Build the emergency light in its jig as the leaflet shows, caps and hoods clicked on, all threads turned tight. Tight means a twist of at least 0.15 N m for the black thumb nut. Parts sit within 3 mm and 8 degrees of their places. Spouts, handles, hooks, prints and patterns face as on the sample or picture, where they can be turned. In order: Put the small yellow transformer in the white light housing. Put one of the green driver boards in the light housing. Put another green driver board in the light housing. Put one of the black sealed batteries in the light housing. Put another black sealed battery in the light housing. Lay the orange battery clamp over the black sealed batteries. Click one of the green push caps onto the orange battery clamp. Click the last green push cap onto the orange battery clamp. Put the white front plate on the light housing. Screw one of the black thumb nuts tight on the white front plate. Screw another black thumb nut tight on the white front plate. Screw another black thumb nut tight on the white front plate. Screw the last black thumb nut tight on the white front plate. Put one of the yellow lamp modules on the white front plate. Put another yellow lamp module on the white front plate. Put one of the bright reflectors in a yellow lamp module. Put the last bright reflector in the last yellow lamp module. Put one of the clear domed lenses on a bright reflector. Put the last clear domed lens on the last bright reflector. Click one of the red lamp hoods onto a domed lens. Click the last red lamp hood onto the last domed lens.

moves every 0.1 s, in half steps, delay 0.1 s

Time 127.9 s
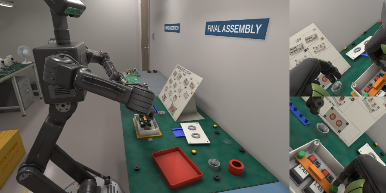C522 R501630474499600502590500543002t515534624i516558625m506544569r490540562l479540556e495559389 L492610509535591480409538516061t515491625i523415626m506416625r490460566l478461560e419555589

Rt501503500i500497500
R498498499t500499500i500499500
R498496499t500498500i500502500
R499494497t500496499i500504499
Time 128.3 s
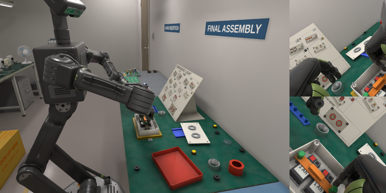C522 R501629474499600502590500543004t515532624i516559626m506543569r490540562l479540556e495559389 L492610509535591480409538516061t515491625i523415626m506416625r490460566l478461560e419555589

R498486499498500499500t500497500
R497480501496502500500i499504500m500500501r500500501
R496478500m500500502r500500502l500500502
R498482499m500500502l500499502
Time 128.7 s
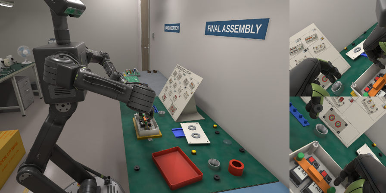C522 R501626474499600500590501543009t515529624i515563625m506543570r490540562l479540556e496558390 L492610509535591480409538516061t515491625i523415626m506416625r490460566l478461560e419555589

R499488497m500500502r500500502l500499502
Rm500500502r500500502l500500502
Rm500500502r500500502l500500502
Rm500500502
Rr500500501
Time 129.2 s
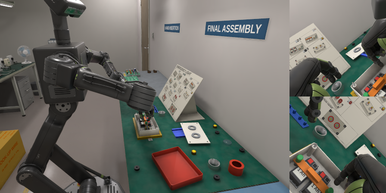C522 R501625474499600500591501542010t515529624i515564626m506543574r490540566l478539560e496557390 L492610509535591480409538516061t515491625i523415626m506416625r490460566l478461560e419555589

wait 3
Rm500500501
hold
hold
R497500497t500505500i501495500
R497502497500498500500
Rt500505500i501494500
R499500497t500505500i500494500
